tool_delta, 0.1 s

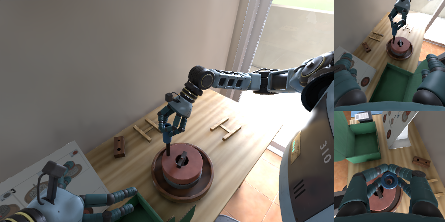R -22 473 416, -58 72 -39, -57 0 82, 0, tips 19 -9 126, 19 5 125, -19 22 131, -19 -21 131. L -156 363 168, 30 61 73, 93 0 -37, 112, tips 19 81 122, 19 -81 122, -19 -81 122, -19 81 122. Base. Camera 737, -2 68 73, 100 3 0

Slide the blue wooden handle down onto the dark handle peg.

R496498502t500506498i500491495m500472487r500528487 L500500500t500500500i500501500m500501500r500500500 B500500500
